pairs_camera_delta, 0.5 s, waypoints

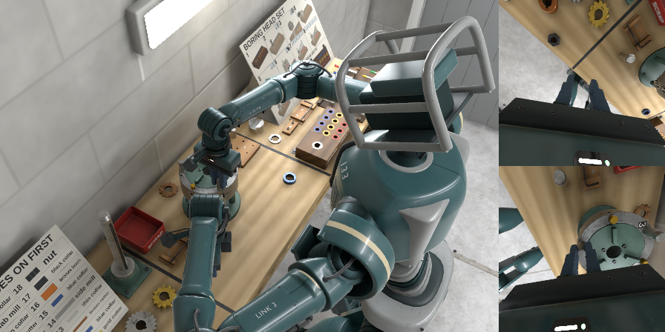R -78 40 1344, 1 66 75, -85 -39 35, 14. L -82 221 1158, 0 65 76, 0 -76 65, 30. Base. Camera 1219, 0 -65 -76

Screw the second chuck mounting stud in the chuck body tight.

R: position x=+0 y=-2 z=+1 rotation rx=+0.1 ry=-1.2 rz=-2.0 grip=+15 | L: position x=+0 y=-1 z=+1 rotation rx=+0.2 ry=-0.6 rz=-0.5 | base forward=-1 left=+0 turn_left=+0.0
